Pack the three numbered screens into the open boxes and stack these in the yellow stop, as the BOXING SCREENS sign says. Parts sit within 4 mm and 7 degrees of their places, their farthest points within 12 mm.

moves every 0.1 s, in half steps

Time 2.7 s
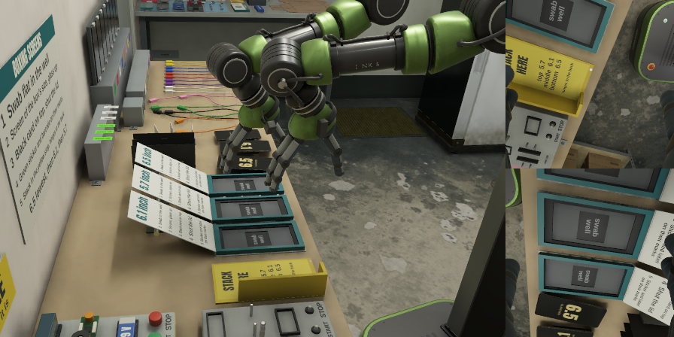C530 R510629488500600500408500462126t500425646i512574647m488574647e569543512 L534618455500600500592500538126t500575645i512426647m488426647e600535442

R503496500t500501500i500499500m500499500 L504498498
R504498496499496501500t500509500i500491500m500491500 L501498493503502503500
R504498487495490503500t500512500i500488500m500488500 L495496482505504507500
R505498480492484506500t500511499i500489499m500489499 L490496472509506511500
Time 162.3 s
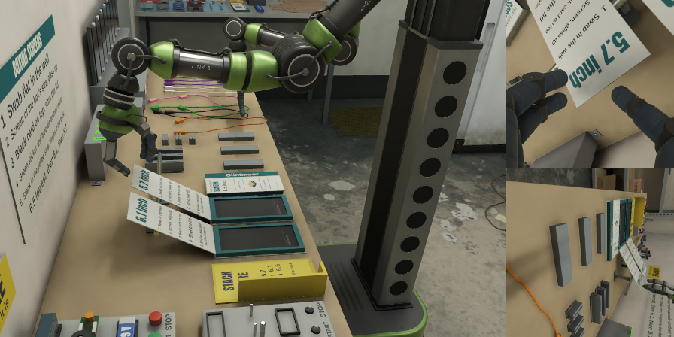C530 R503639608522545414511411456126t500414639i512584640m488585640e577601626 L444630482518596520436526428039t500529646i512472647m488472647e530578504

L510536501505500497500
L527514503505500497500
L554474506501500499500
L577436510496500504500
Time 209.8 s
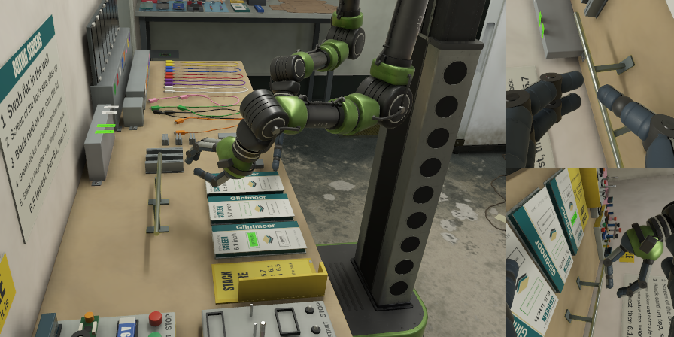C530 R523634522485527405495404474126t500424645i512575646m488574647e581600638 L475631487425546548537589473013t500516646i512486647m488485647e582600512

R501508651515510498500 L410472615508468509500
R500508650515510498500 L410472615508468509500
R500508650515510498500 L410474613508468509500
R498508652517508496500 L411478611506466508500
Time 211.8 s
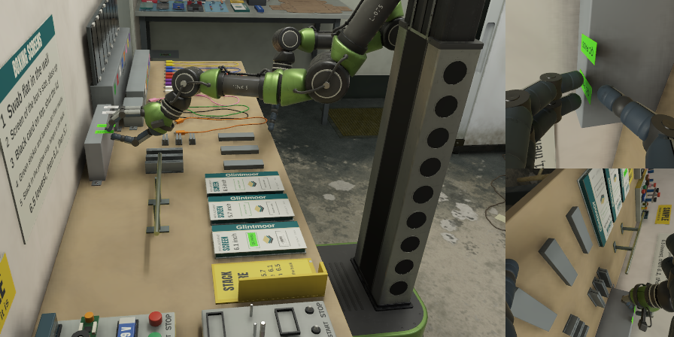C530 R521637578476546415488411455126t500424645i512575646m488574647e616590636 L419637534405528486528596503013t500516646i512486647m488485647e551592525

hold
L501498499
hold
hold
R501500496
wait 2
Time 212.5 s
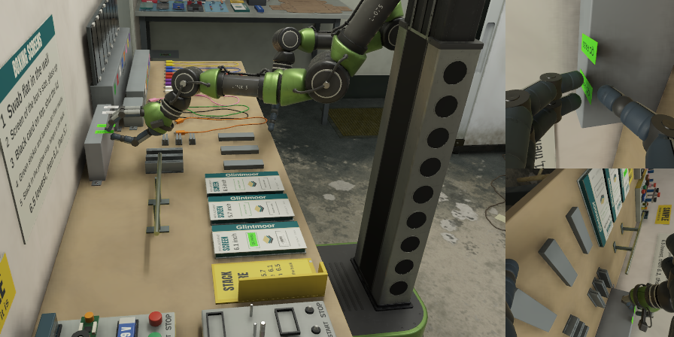C530 R521637578476546415488411455126t500424645i512575646m488574647e616590637 L419637534405528486528596503013t500516646i512486647m488485647e551592525

hold
hold
L501498499501500501500
L503498497501498501500
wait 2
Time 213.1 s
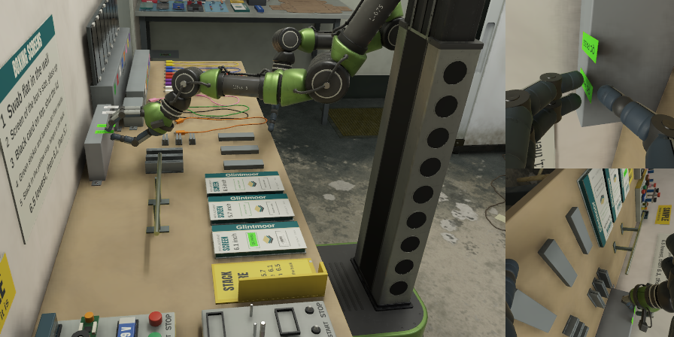C530 R521637578476546415488411455126t500424645i512575646m488574647e616590637 L419637534405528485527596504013t500516646i512486647m488485647e551592525

hold
hold
hold
L501498499
L503498497
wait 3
Lt500496500i500504500m500505500
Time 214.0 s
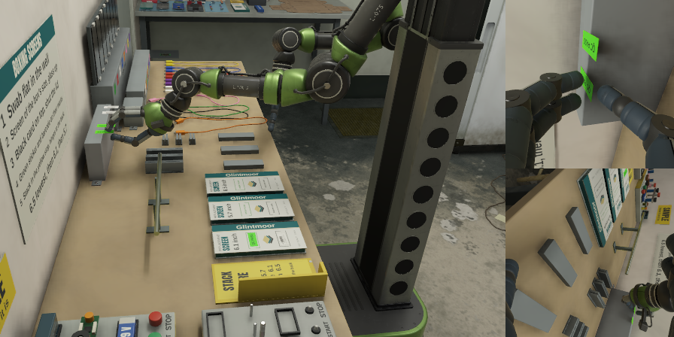C530 R521637578476546415488411455126t500424645i512575646m488574647e616590637 L419637533405528485527596504013t500516646i512486647m488485647e551592525

Lt500495500i500505500m500506500
Lt500495500i500505500m500506500
Lt500495500i500505500m500506500
Lt500495500i500505500m500506500
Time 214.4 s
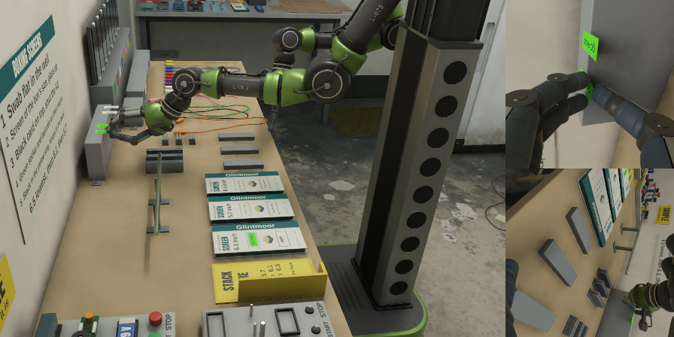C530 R521637578476546415488411455126t500424645i512575646m488574647e616590637 L419637533405528485527596504000t500509646i512492647m488493647e551592525

Lt500499499i500501499m500502499
Lt500498499i500502499m500502499
hold
Lm500502499
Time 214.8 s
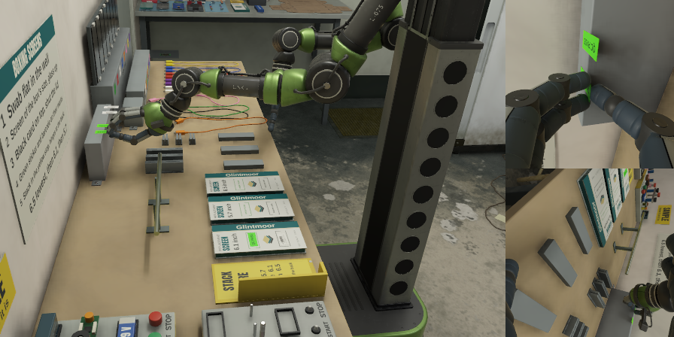C530 R521638578476546415488411455126t500424645i512575646m488574647e616590637 L419637533405528485527596504000t500508645i512492647m488494647e551592525

hold
L503496500i500503499
L506490500
L510482498500502500500
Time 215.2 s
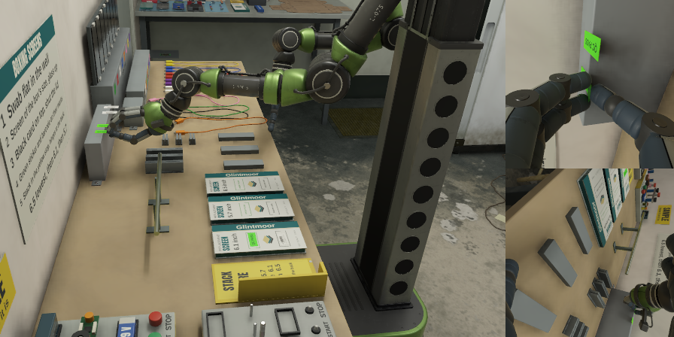C530 R521638578476546415488411455126t500424645i512575646m488574647e616590637 L419636533405528485527596504000t500508645i512493647m488494647e551592525

L524474494501508499500i500502500
L543468488500516497500
L568464478500528494500i500501500
L589464470500538492500
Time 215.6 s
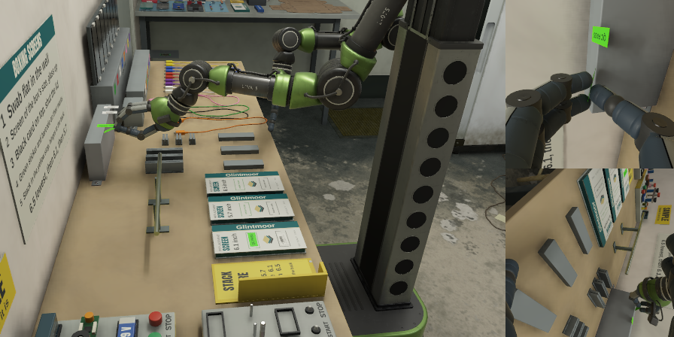C530 R521637578476546415488411455126t500424645i512575646m488574647e616590637 L426632532405530494530595502000t500508645i512494647m488494647e558595523

R501498493 L604464462500546492500
R498498482499498501500 L608466460500550492500
R490498454493496502500 L608472457498550490500
R483496426489494503500 L604478456497550489500
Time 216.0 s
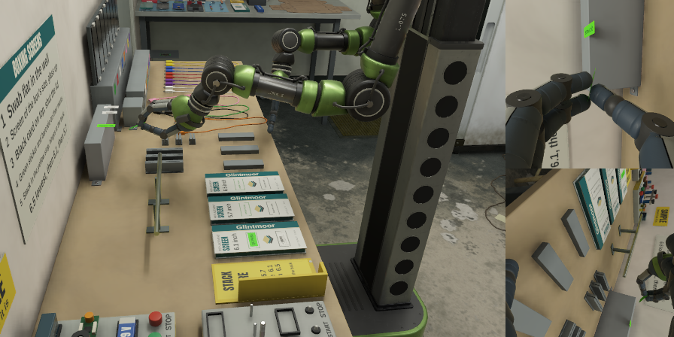C530 R520637575477545414488411456126t500424645i512575646m488574647e614591638 L441628527407535516534594494000t500508645i512494647m488494647e572599518

R476496398485492502500 L599490452492550488500
R472494378482490502500 L595502448489550488500
R471494367480490504500 L589514443487548488500
R470494363480490504500 L586524440487548488500
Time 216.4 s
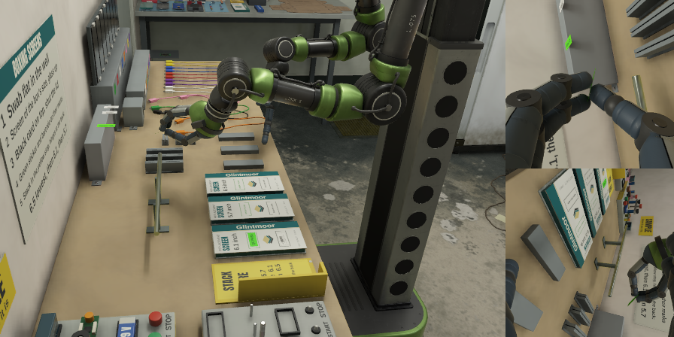C530 R516636555481536409492407465126t500424645i512575646m488574647e602595642 L458628519419543540537590478000t500508645i512494647m488494647e580600516

R470494360480490504500 L583528437485548487500
R468494362479490503500 L583530437485548487500
R468492362478490504500 L581530436484548485500
R468492362478490504500 L582532439482548487500
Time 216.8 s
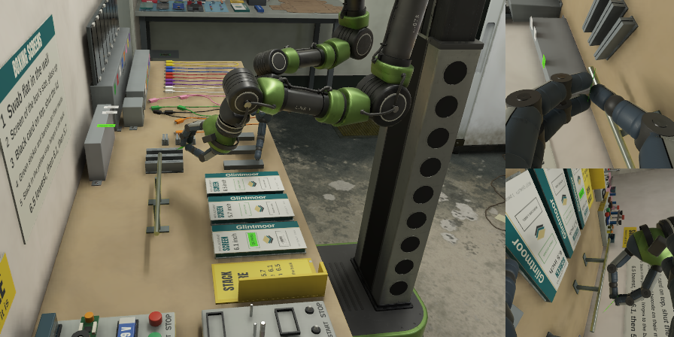C530 R511635532485525404495403476126t500424645i512575646m488574647e587599638 L472633509435552556536585461000t500508645i512494647m488494647e582600515

R468492362479490505500 L582532439482548487500
R470494363480488504500 L580532440482546487500i500501499
R470494369480490504500 L582532439484546485500m500501500
R471494377482490502500 L580532440484548485500
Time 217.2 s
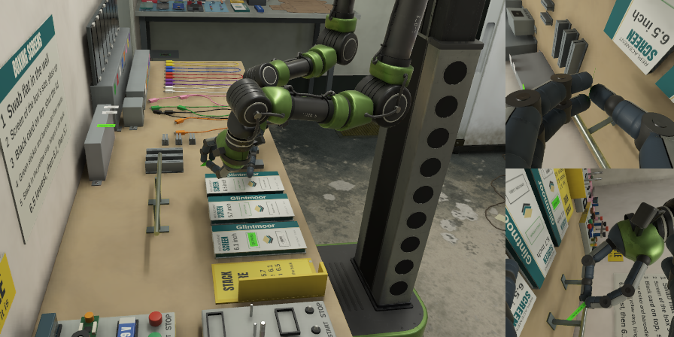C530 R507634510491513401498401487126t500424645i512575646m488574647e573601626 L485639500455562564529578445000t500508645i512494646m488494647e581600513

R476494401485492502500 L580532440484548485500
R483496429489494503500 L579530442482548487500m500502499
R492496461 L578530443482546487500
L574528448484544488500
